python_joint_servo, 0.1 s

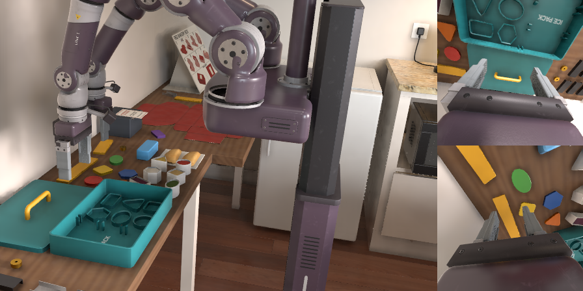R joints -6 65 15 69 0 33 -73, 536 -141 99, -2 0 -100, -98 19 1, 52. L joints 0 47 15 102 0 15 0, 440 189 146, 0 0 -100, 0 100 0, 94. Torso joints 827. Base. Camera -103 1238 669, 17 -92 -37, -98 -20 6
right.servo_j([-0.102, 1.126, 0.255, 1.197, -0.004, 0.577, -1.276])
right.gripper.move(0.052)
left.servo_j([0.000, 0.818, 0.267, 1.788, -0.006, 0.267, 0.006])
left.gripper.move(0.094)
torso.move(0.827)
base.move(0.000, 0.000, 0.000)

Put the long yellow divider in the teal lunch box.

right.servo_j([-0.147, 1.315, 0.183, 0.993, 0.015, 0.650, -1.334])
left.servo_j([0.000, 0.817, 0.268, 1.789, -0.005, 0.267, 0.005])
